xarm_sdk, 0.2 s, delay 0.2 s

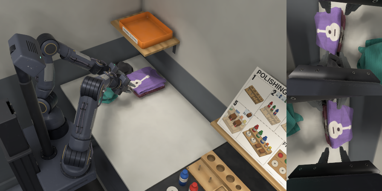R 539 81 106, 73 1 -69, 69 0 73, 35. L 539 205 105, 73 0 -69, -69 0 -73, 35. Base. Camera -161 -1042 1404, 40 57 -72, 83 -55 3
right.set_servo_cartesian([538.8, 80.7, 106.2, 133.3, -0.1, 90.4])
right.set_gripper_position(268)
left.set_servo_cartesian([538.7, 204.7, 104.6, -133.3, 0.1, -90.1])
left.set_gripper_position(269)
base.move(0.0, 0.0, 0.0)

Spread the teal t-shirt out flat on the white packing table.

right.set_servo_cartesian([528.2, 79.8, 122.1, 136.7, 0.1, 90.4])
left.set_servo_cartesian([529.2, 206.9, 121.4, -136.9, 0.1, -89.9])
base.move(0.0, -0.2, 0.0)
